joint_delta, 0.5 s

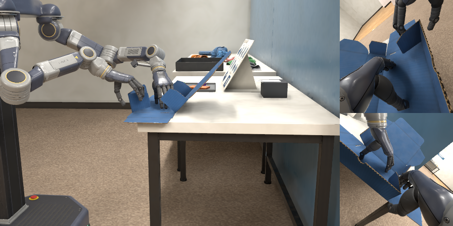R joints 50 53 -90 109 15 -66 51, 532 -117 832, 27 4 -96, 95 15 27, 55, tips 15 13 124, 21 83 125, 4 83 125, -13 84 121, -28 86 110. L joints 11 65 -61 47 78 -63 -45, 627 3 795, 2 -2 -100, -37 93 -3, 96, tips 16 10 122, 21 -106 124, 4 -106 125, -12 -107 122, -28 -103 103. Torso joints 490. Base. Camera 853 -1531 1090, -12 97 -21, 99 12 -1

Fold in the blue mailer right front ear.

R459499502495480479528482t501516498i500491499m500495499r500492500l500493500 L493498495486498495496490t499498501i500500500m502508502r500500500l500498500 T499 B500500500
